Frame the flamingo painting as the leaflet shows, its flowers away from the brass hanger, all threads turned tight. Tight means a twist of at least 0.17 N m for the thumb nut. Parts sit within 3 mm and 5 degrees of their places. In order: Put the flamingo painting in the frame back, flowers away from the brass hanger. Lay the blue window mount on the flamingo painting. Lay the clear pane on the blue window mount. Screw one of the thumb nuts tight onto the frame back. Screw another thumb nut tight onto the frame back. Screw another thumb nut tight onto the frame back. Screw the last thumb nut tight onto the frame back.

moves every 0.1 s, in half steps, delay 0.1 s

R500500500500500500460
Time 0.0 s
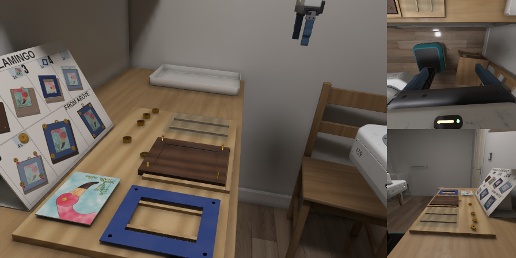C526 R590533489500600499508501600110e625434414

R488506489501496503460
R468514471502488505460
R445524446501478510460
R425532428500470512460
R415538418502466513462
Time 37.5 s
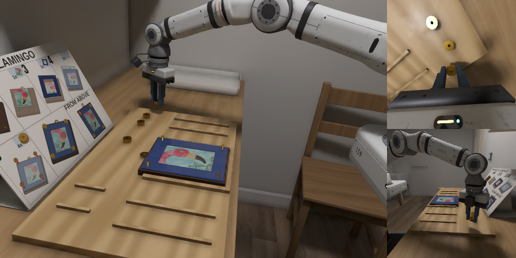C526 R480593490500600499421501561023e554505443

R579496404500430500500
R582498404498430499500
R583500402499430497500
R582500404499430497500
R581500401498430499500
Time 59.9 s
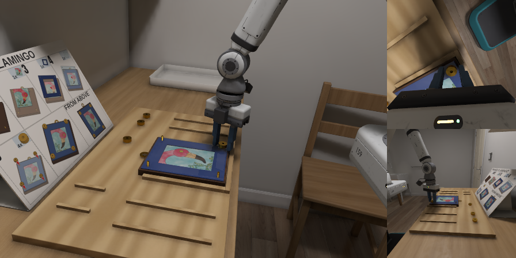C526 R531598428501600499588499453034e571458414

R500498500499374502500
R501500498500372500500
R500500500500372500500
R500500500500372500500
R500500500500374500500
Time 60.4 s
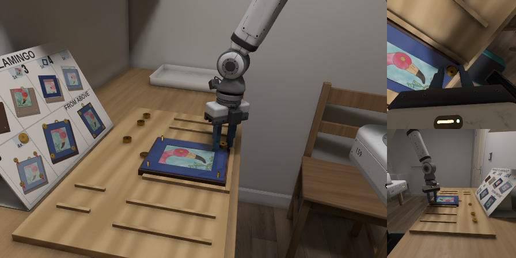C526 R531598428501600499587500548034e571458414

R502500501500374500500
R500500500500374500500
R500498500500374500500
R500498500500372500500
R500500500500372500500
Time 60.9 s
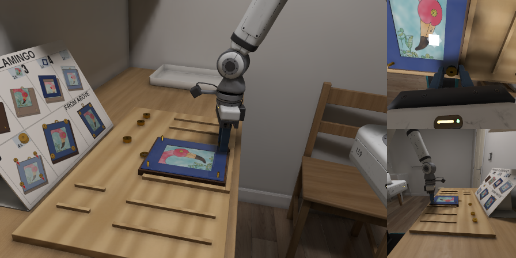C526 R531598428501600499486501599034e571458414

R500500500500374500500
R500500500500374500500
R500500500499372502500
R500500500499372502500
R502500501500374500500
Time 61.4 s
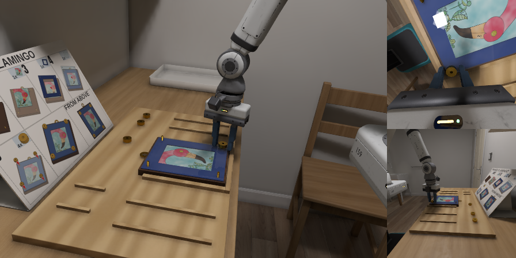C526 R531598428500600499405501532034e571458414

R500498500500374500500
R500498500500374500500
R500500500500372500500
R500500500500380500500
R501500498499422502500
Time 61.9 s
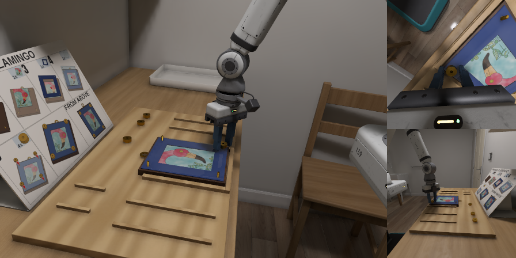C526 R531598428501600499429500430034e571458414

R500500500499468502500
R502500501
hold
hold
R500498500500516500481
R500498500500536500500
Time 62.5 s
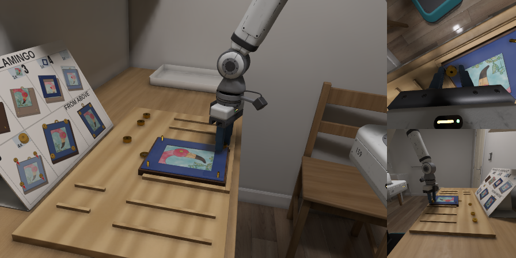C526 R531598428500600499447499415034e571458414

R500500500500574500500
R500500500500606500500
R500500500501624498500
R500500500501626498500
R500500500500626500500
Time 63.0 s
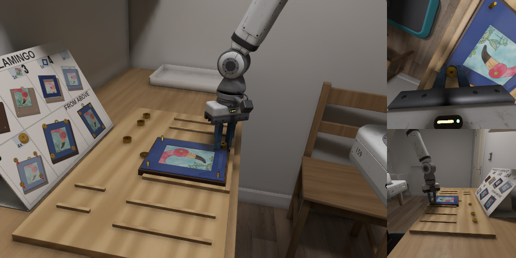C526 R531598428500600499406500467024e571458414

R500500500500628500500
R500500500500628500500
R500500500500628500500
R500500500500628500500
R500500500500628500500
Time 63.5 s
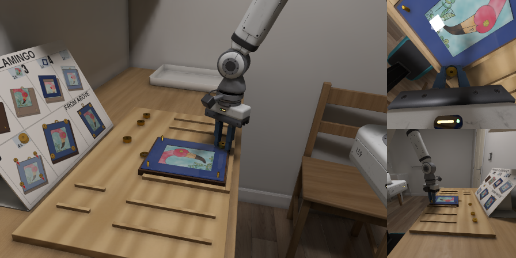C526 R531598429500600499428501569024e571458414

R500500500500628500500
R500500500500626500500
R500500500500626500500
R500500500498628499500
R500500500498628499500
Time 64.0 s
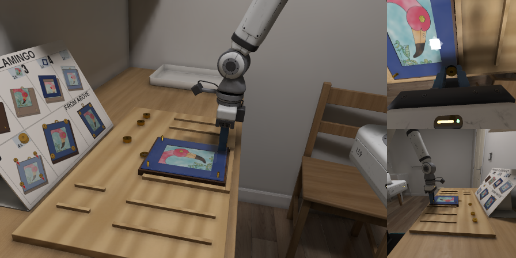C526 R531598428500600500529500596024e571458414

R500500500500628500500
R500500500500628500500
R500500500500628500500
R500500500500628500500
R500500500500628500500
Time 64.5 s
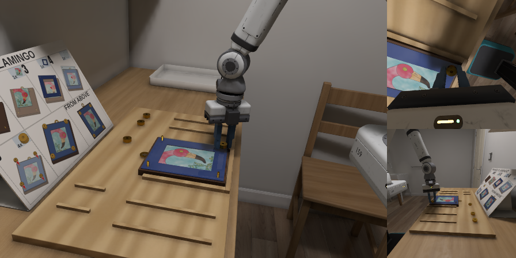C526 R531598428500600499599500516024e571458414

R500500500500626500500
R500500500500626500500
R500500500500628500500
R500500500500628500500
R500500500500628500500
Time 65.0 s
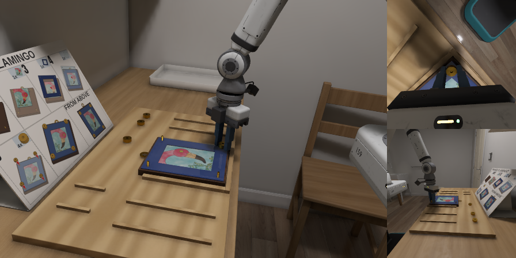C526 R531598428500600499559499419024e571458414

R500500500500620500500
R500500500500578500500
R500500500500532500500
hold
hold
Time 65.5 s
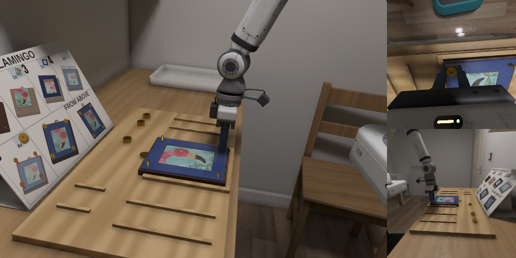C526 R531598428500600500484500401024e571458414

R500500500500484500510
R500500500500464500500
R500500500500428500500
R500500500500398500500
R500500500500380500500
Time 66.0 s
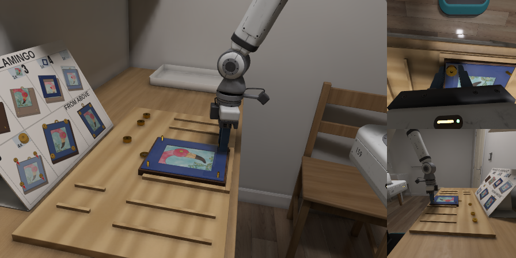C526 R531598428500600500500500400031e571458414

R500500500500376500500
R500500500500376500500
R500500500500376500500
R500500500500376500500
R500500500500376500500
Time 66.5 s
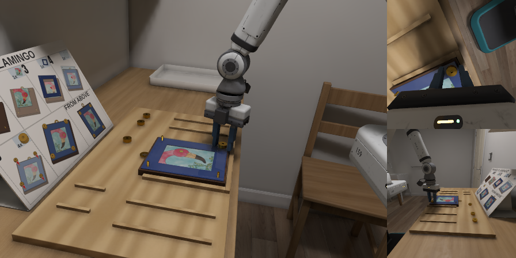C526 R531599428500600500591500459034e571458414

R500498500500376500500
R502498501500376500500
R503500499500376500500
R501500498500376500500
R500500500500376500500
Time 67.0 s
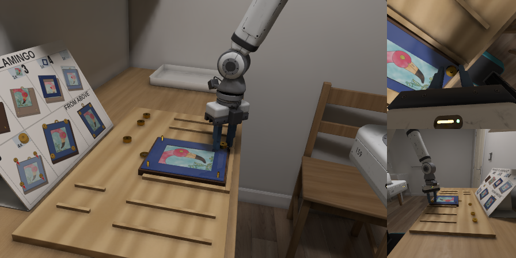C526 R531598429500600499580500561034e571458414

R500500500500376500500
R500500500500376500500
R500500500500376500500
R500498500500376500500
R500500500500376500500
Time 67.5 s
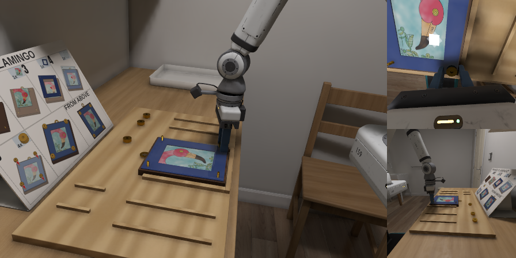C526 R531599428500600499484501599034e571458414

R500500500500376500500
R500500500500376500500
R500498500500376500500
R500498500499384502500
R500500500499424502500
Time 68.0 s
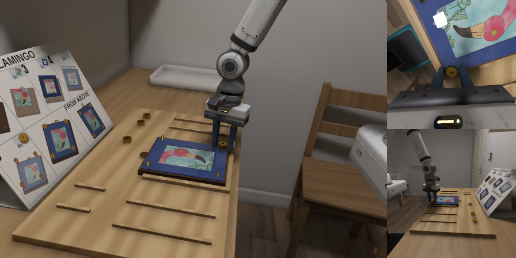C526 R531598428501600499406501533034e571458414

R502500501500468500500
hold
hold
R500500500500516500481
R500500500500536500500
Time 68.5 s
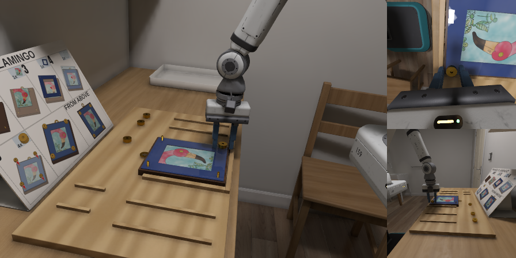C526 R531598428501600499400501500034e571458414

R500500500500572500500
R500500500500602500500
R500500500500620500500
R500500500500624500500
R500500500500624500500
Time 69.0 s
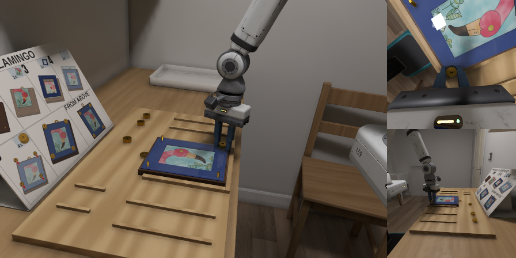C526 R531599428500600499421501561023e571458414

R500500500500624500500
R500500500501624498500
R500500500501620498500
R500500500500592500500
R500500500500562500500
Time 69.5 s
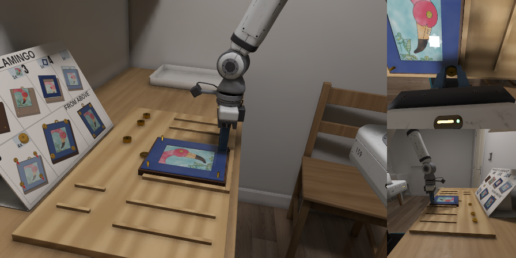C526 R531599428501600499515501599023e571458414

R500500500500544500500
R500500500500542500500
R500500500500542500500
R500500500500546500500
R500500500500572500500
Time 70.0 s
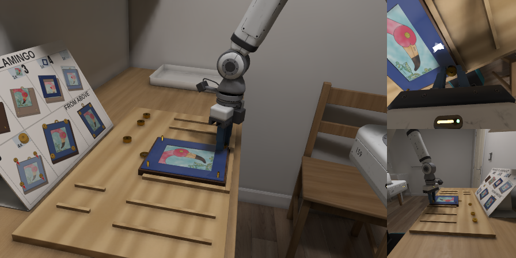C526 R531599429500600499557500582023e571458414

R500500500500602500500
R500500500500620500500
R500500500500618500500
R500500500500594500500
R500500500500470500500
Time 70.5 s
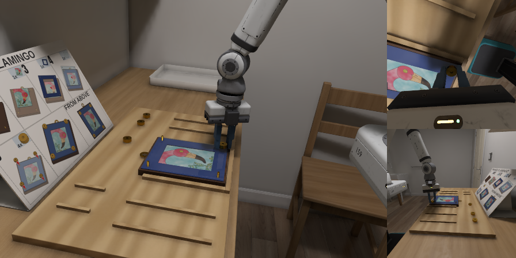C526 R531599429500600499599500514023e571458414

hold
hold
hold
R500500500500498500500
R500500500500508500500
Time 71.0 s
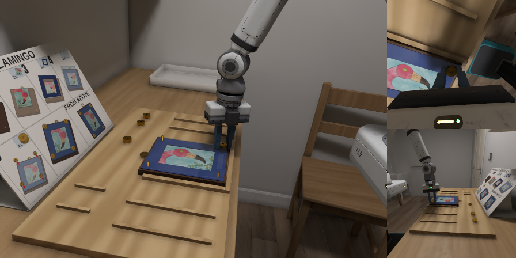C526 R531599429500600499596500526023e571458414

R500500500500534500500
R500500500500560500500
R500500500500572500500
R500500500500570500500
R500500500500562500500
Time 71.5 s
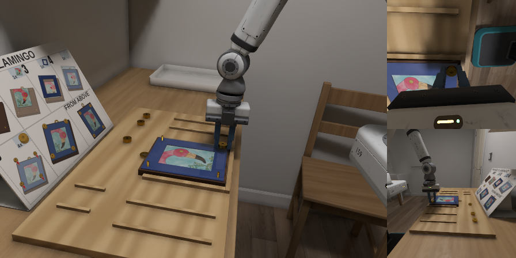C526 R531599429500600499599499489024e571458414

R500500500500546500500
R500500500500526500500
hold
hold
R500500500500510500500
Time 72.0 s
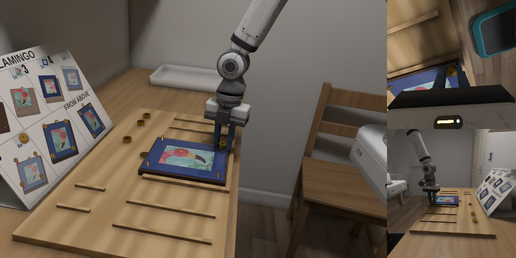C526 R531599429501600499593499462023e571458414

R500500500500520500500
R500500500500518500500
hold
hold
R500500500500502500517
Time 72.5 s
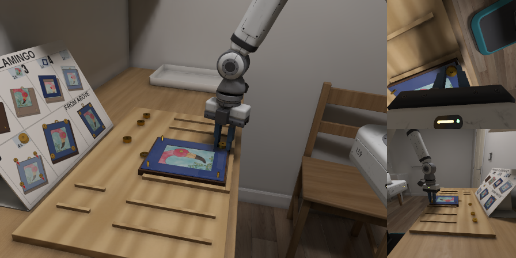C526 R531599429501600499589499454023e571458414

hold
hold
hold
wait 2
R499496502
R492476507500490500500
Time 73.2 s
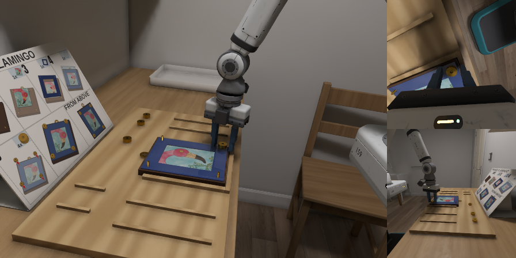C526 R531599429501600499589499454040e571458414

R481458517500474500500
R455452539500444500500
R432464560500418500500
R413480577500402500500
R410492583500398500500
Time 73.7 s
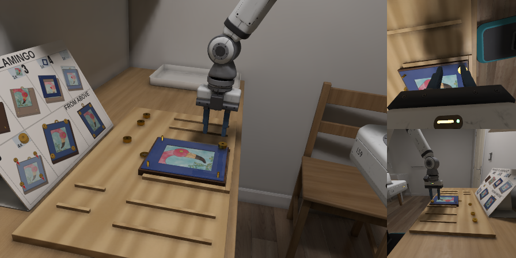C526 R523590436500600499599500487040e573457415

R407498583500396500500
R407500583500396500500
R407502583500396500500
R407500583501396503500
R407500583501396503500
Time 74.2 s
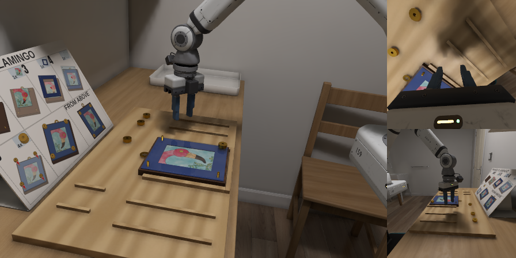C526 R500589456501600499572500569040e563472426

R408500582502398501500
R413508577502402501500
R420516570500408500500
R436526556499422502500
R453532543501438503500
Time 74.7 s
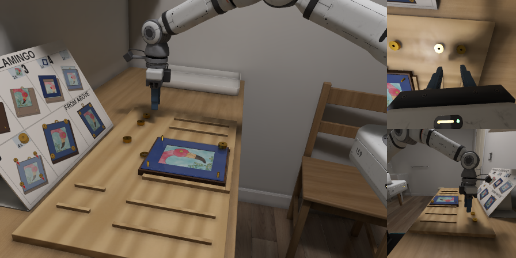C526 R478591476501600499494501600040e552498435

R473524524501462503500
hold
hold
hold
hold
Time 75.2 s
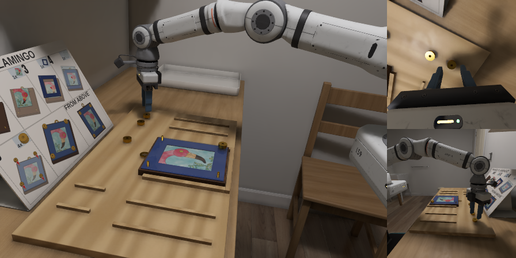C526 R471595482500600499465501594040e549515438

R500516500
R502534501501500498500
R502542501
R500536500
R500520500
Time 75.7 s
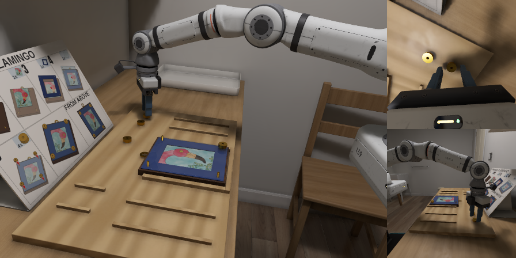C526 R471601482501600499465501594040e549519439

hold
hold
hold
R500500500500500500460
R500500500
hold
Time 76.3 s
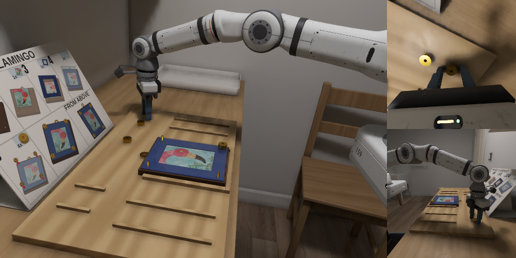C526 R471603482501600499465501594035e549521439

hold
hold
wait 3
R500474500500490500500
R501450498500476500500
R503432490501448503500
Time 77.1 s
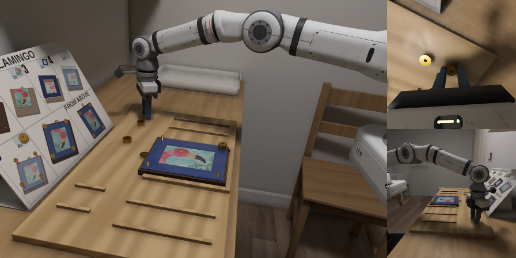C526 R471602482501600499463501593024e549520439

R510438478500424500500
R518456455500408500500
R526480432500402500500
R532494419500402500500
R532496415500402500500
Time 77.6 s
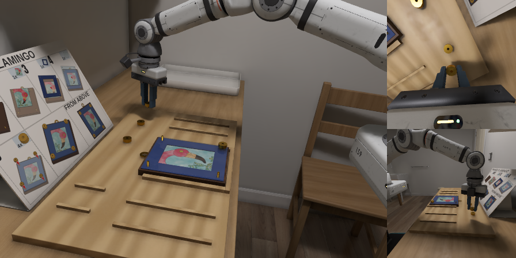C526 R474590474500600500415500553024e551499434

R532498415500402500500
R532498415500402500500
R532498415501402498500
R532500415499402497500
R533504417498404499500
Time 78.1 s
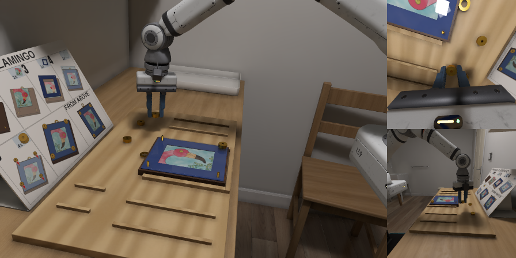C526 R482590453500600500404500470024e555482423

R530508425500410500500
R522516444500426500500
R512524466500446500500
R505520487498472499500
R502508497
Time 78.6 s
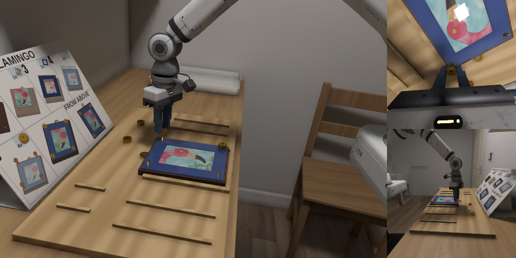C526 R488593436500600500446500416024e556475415

hold
hold
hold
R500500500500498500500
R501504498
R501508498500498500500
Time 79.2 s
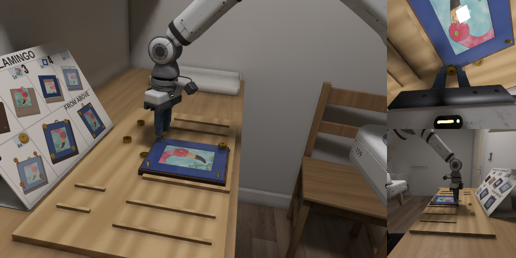C526 R488594436500600500450500413024e556476415

R500510500
R500510500
R502510501
R502508501
hold
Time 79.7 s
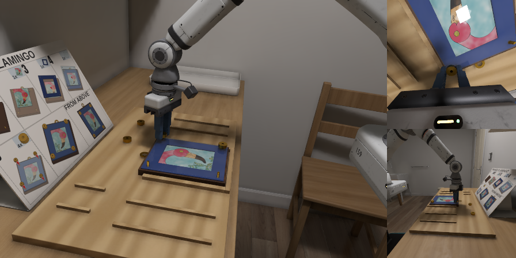C526 R489597436500600500451500413024e555477415

hold
R500500500500514500500
R500500500500536500500
R500500500500572500500
R500500500500604500500
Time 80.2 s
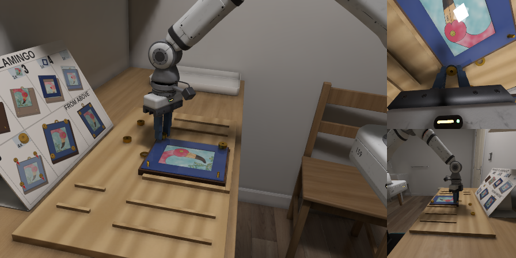C526 R489597436500600500437500422024e555477415

R500500500500622500500
R500500500500626500500
R500500500499628502500
R500500500499628502500
R500500500499626502500
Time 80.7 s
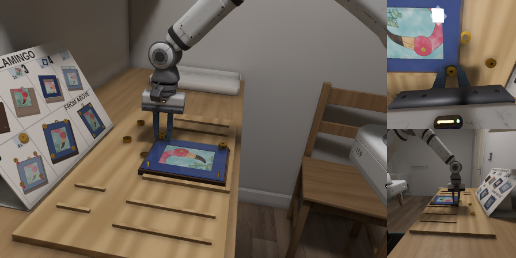C526 R489597436500600500401500517024e555477415

R500500500499626502500
R500500500499628502500
R499500502500628500500
R499500502500626500500
R499500502501626503500
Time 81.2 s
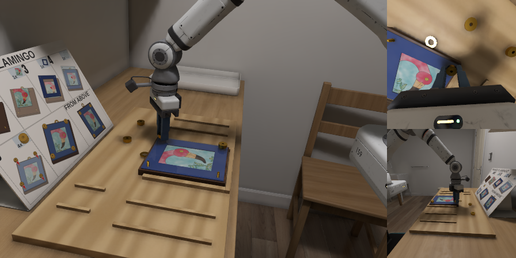C526 R489597436500600500470500595024e555477415

R499500502501626503500
R499500502499628502500
R499500502500628500500
R499500502500626500500
R499500502499626502500
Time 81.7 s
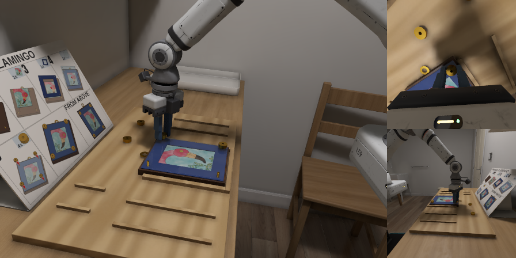C526 R489597436500600500571500570024e555477415

R499500502499628502500
R499500502499628502500
R499500502501626503500
R499500502501626503500
R500500500501626503500
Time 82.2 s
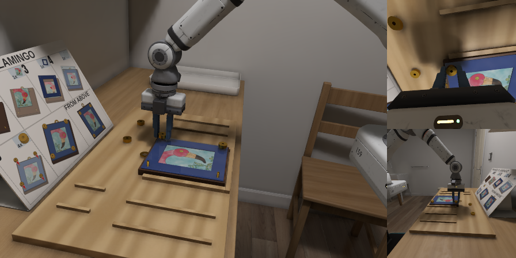C526 R489597436500600500595500468024e555478415

R500500500501628503500
R500500500501628503500
R500500500501626503500
R500500500499618502500
R500500500500578500500
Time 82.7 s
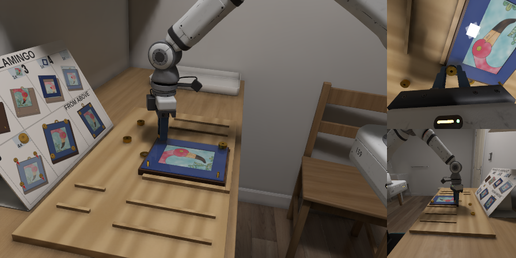C526 R489597436500600500515500401024e555477415

R500500500500534500500
hold
hold
R500500500500484500510
R500500500500462500500
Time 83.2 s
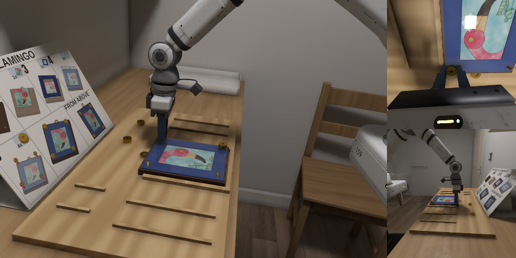C526 R489597436500600500491500400024e555478415

R500500500500426500500
R500500500500396500500
R500500500500378500500
R500500500500374500500
R500500500500372500500
